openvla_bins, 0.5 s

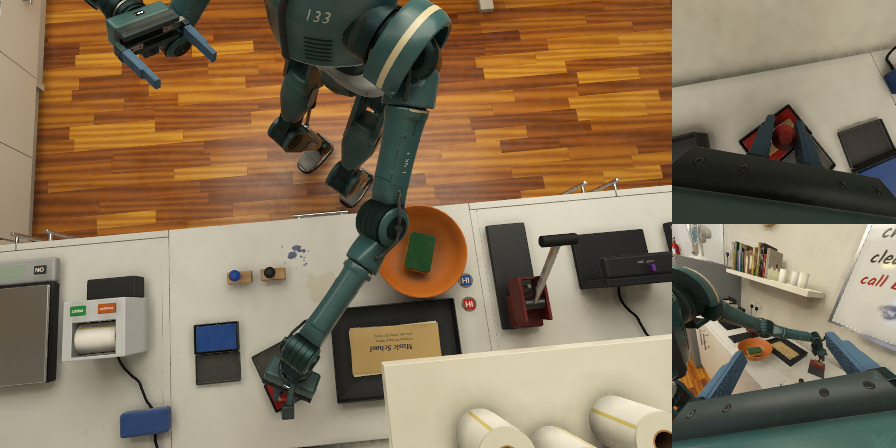R -263 -271 714, 72 69 -7, -60 58 -55, 110. L -116 395 947, -23 70 68, -93 -37 6, 26. Camera 1080, 0 -20 -98

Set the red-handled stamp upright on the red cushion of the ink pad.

128 128 128 128 128 128 255 128 130 136 130 128 128 40
